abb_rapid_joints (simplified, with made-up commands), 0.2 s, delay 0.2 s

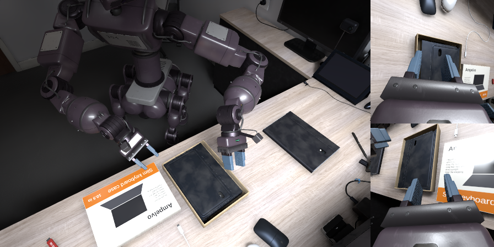R joints 101 14 -59 71 -118 38 19, 743 289 115, 26 81 -52, 84 -46 -30, 50. L joints 18 74 18 107 41 -60 -106, 688 585 119, 67 30 -68, 64 -69 34, 45. Torso joints 91. Camera 1124 521 844, -61 -16 -78, -25 97 0
T_ROB_R: MoveAbsJ [100.5,14.4,-58.7,70.6,-118.2,37.9,18.9], v10, fine, tool0;
T_ROB_R: g_MoveTo 49.9;
T_ROB_L: MoveAbsJ [18.4,74.3,18.2,106.9,40.7,-60.3,-105.5], v10, fine, tool0;
T_ROB_L: g_MoveTo 45.0;
Set_torso [90.5];

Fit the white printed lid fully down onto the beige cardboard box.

T_ROB_R: MoveAbsJ [101.1,15.1,-55.3,72.8,-126.6,52.0,45.6], v80, fine, tool0;
T_ROB_R: g_MoveTo 46.9;
T_ROB_L: MoveAbsJ [25.9,66.8,13.9,103.3,-1.0,-44.6,-100.7], v300, fine, tool0;
T_ROB_L: g_MoveTo 53.0;
Set_torso [89.5];
